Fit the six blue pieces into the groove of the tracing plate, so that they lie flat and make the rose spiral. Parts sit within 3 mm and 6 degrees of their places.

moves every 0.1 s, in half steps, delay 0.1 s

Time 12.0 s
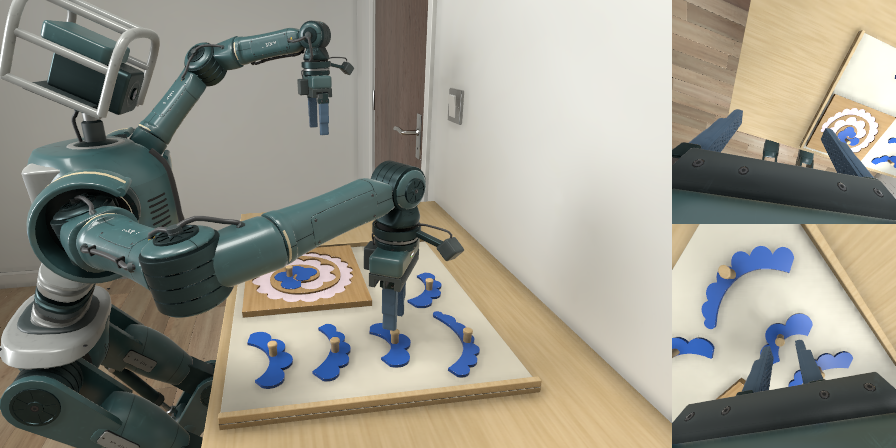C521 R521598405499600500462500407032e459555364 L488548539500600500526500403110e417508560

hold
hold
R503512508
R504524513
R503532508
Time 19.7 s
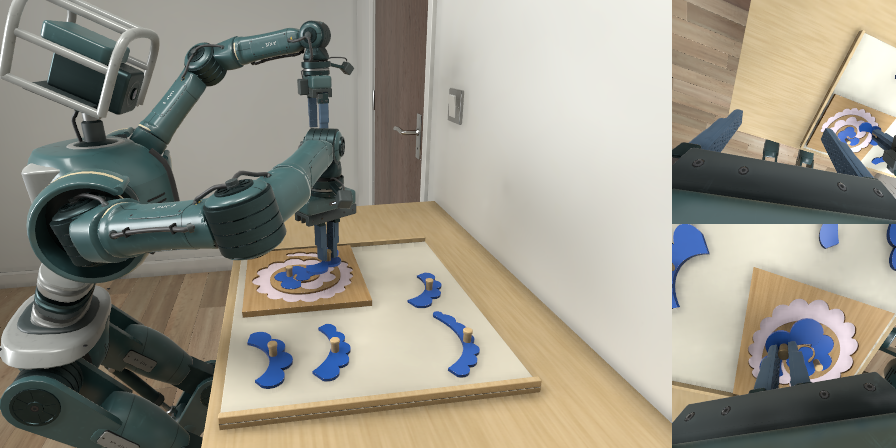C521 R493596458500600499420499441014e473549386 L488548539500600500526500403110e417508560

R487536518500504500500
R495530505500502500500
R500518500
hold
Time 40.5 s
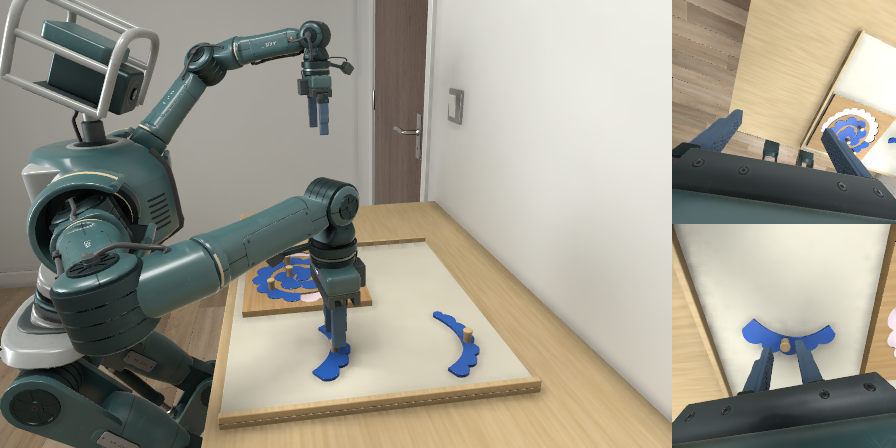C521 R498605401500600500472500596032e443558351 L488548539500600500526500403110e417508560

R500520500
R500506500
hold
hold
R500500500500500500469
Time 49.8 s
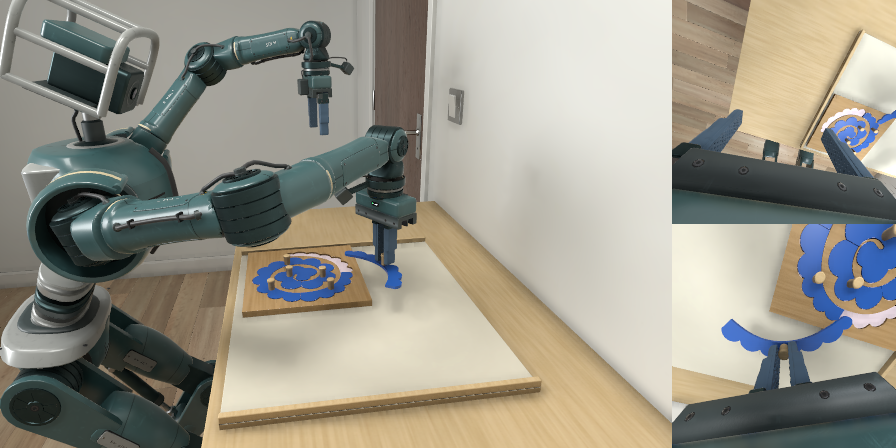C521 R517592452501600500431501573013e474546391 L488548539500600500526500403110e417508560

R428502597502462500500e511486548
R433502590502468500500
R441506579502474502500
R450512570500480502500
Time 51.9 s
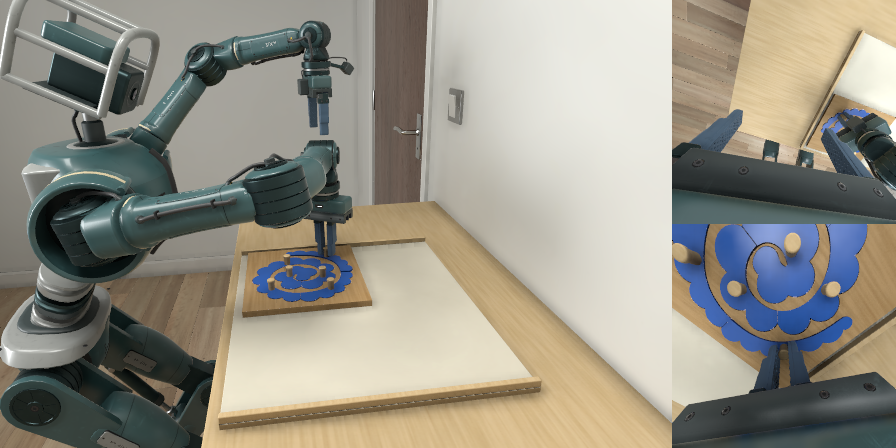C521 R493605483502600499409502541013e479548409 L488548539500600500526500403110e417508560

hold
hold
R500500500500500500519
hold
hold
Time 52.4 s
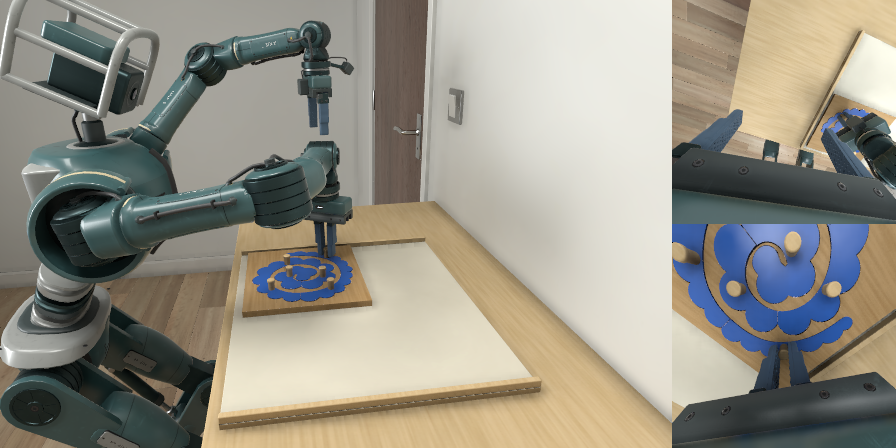C521 R493605483502600499409502541020e479548409 L488548539500600500526500403110e417508560

hold
R500496500
R500480500
R501458496
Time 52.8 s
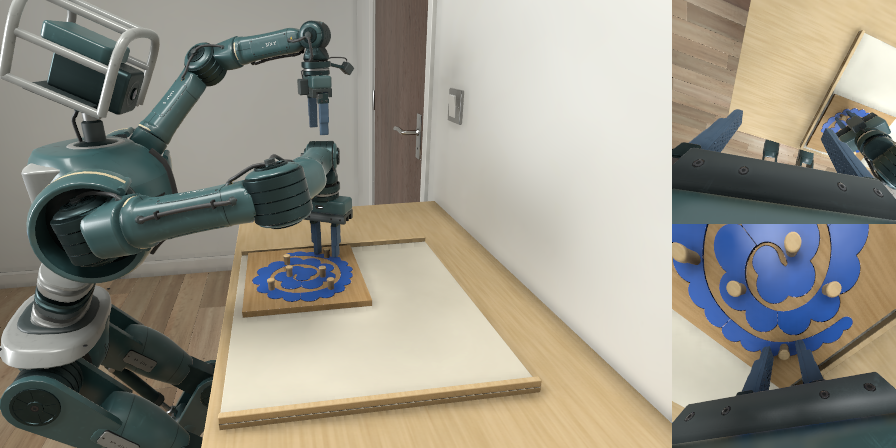C521 R492604483502600499409502541032e479547409 L488548539500600500526500403110e417508560

R502432488
R499416480
R499412465
R499418451e480462459
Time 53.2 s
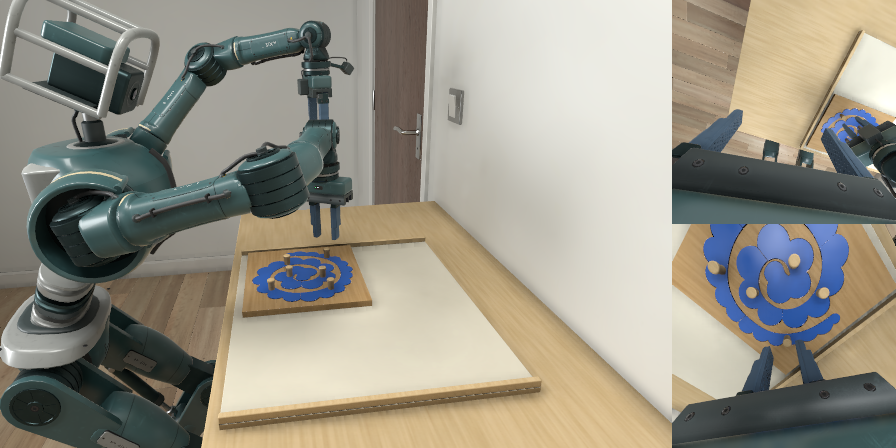C521 R492589479502600500409502541032e477541405 L488548539500600500526500403110e417508560

R498428443
R496442441
R497458447
R498474459
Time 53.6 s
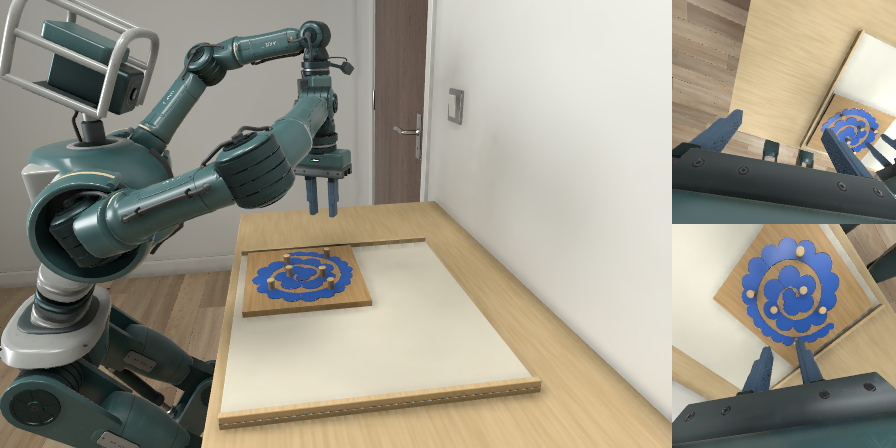C521 R492575467502600500409502541032e472536395 L488548539500600500526500403110e417508560

R497488477
hold
hold
hold
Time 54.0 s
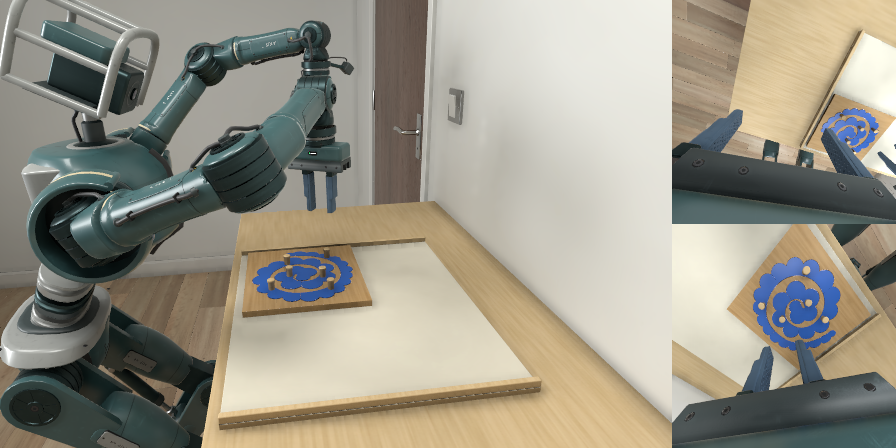C521 R491573463502600500409502541032e471536393 L488548539500600500526500403110e417508560

hold
hold
hold
hold
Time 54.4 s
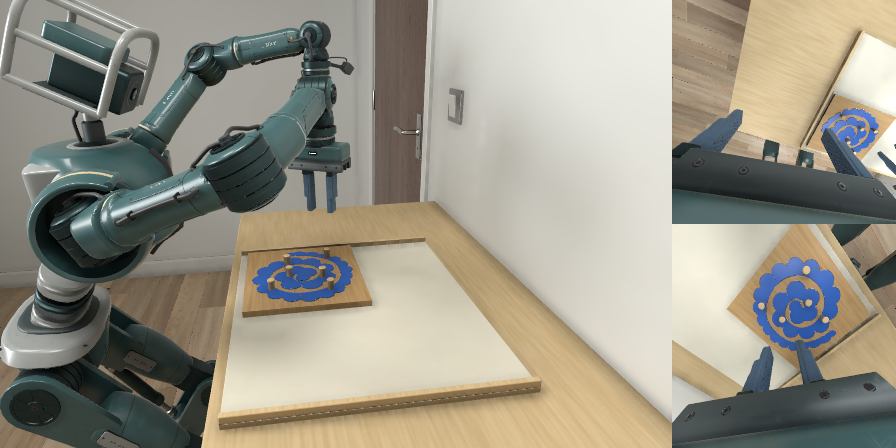C521 R491573463502600499409502541032e471536393 L488548539500600500526500403110e417508560

hold
hold
hold
hold
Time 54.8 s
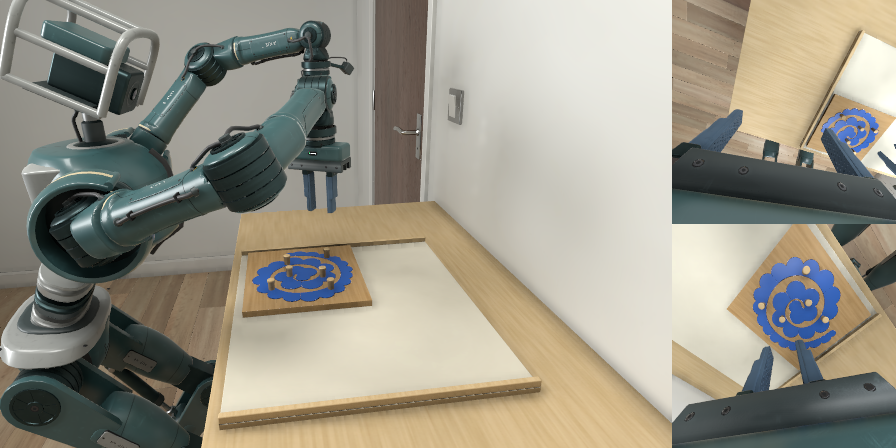C521 R491573463502600499409502541032e471536393 L488548539500600500526500403110e417508560

done
